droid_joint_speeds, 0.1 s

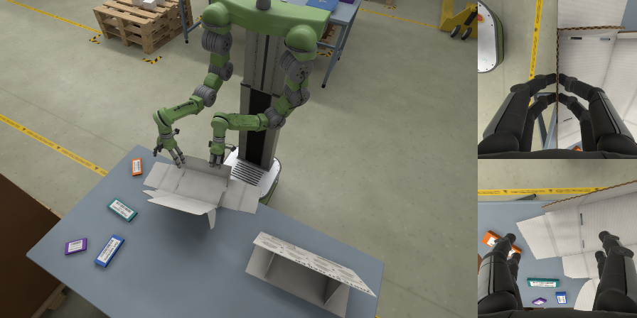R joints 4 -8 62 59 48 -131 -46, 546 -228 914, 15 -1 -99, 0 100 -1, 126, tips 19 -74 146, 18 74 147, -18 74 147, -18 -74 147. L joints -40 -14 39 88 26 -122 -92, 443 -14 864, 35 7 -93, 92 18 36, 0, tips 18 6 145, 18 -6 145, -18 -6 146, -18 7 146. Torso joints 730. Base. Camera 1080 416 1959, -54 -25 -80, -46 89 2

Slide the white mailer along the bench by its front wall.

[0.00, 0.00, 0.00, 0.00, 0.00, 0.00, 0.00, 0.00, 0.000, 0.000, 0.000, 0.000, 0.000, 0.000, 0.000, 0.000, 0.000, 0.000, 0.000, 0.000, 0.17, -0.14, -0.02, 0.18, 0.04, 0.10, -0.39, 1.00, 0.000, 0.000, 0.000, 0.000, 0.000, 0.000, 0.000, 0.000, 0.000, 0.000, 0.000, 0.000, 0.000, 0.000, 0.000, 0.00]
